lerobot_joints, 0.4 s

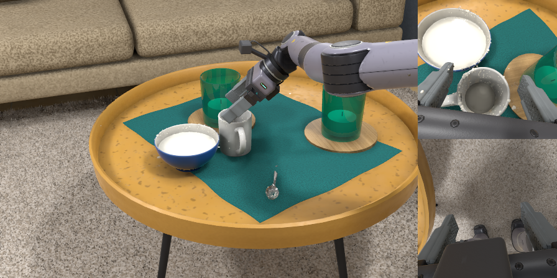R joints 95 5 -101 78 -83 80 -108, 454 7 570, 0 0 -100, 0 -100 0, 94. L joints 69 60 -82 69 36 -73 -89, 538 615 536, 25 68 -69, 93 -36 -1, 94. Torso joints 25. Camera -607 935 1135, 84 -19 -50, -25 -97 -4
{"right_j1.pos": 94.7, "right_j2.pos": 5.0, "right_j3.pos": -101.5, "right_j4.pos": 78.0, "right_j5.pos": -83.0, "right_j6.pos": 80.2, "right_j7.pos": -108.0, "right_grip.pos": 100, "left_j1.pos": 69.0, "left_j2.pos": 60.1, "left_j3.pos": -81.7, "left_j4.pos": 69.3, "left_j5.pos": 36.0, "left_j6.pos": -72.7, "left_j7.pos": -88.9, "left_grip.pos": 100, "t1.pos": 24.6}

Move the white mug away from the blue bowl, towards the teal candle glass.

{"right_j1.pos": 94.7, "right_j2.pos": 4.9, "right_j3.pos": -101.5, "right_j4.pos": 78.0, "right_j5.pos": -83.0, "right_j6.pos": 80.2, "right_j7.pos": -108.0, "right_grip.pos": 100, "left_j1.pos": 68.8, "left_j2.pos": 60.1, "left_j3.pos": -81.8, "left_j4.pos": 69.0, "left_j5.pos": 36.0, "left_j6.pos": -72.2, "left_j7.pos": -89.2, "left_grip.pos": 100, "t1.pos": 24.7}
